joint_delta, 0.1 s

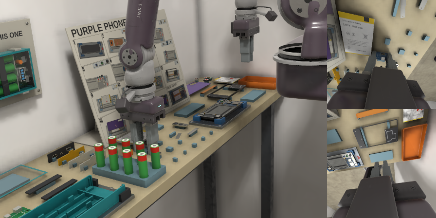R joints 12 16 26 114 0 24 -12, 370 -256 127, -1 0 -100, 0 -100 0, 12. L joints 10 38 30 97 1 14 -101, 415 248 12, 0 0 -100, -100 0 0, 31. Torso joints 777. Base. Camera -137 954 394, 54 -78 -31, -83 -55 -7

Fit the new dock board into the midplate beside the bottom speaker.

L500500500500499500501492 B500500500
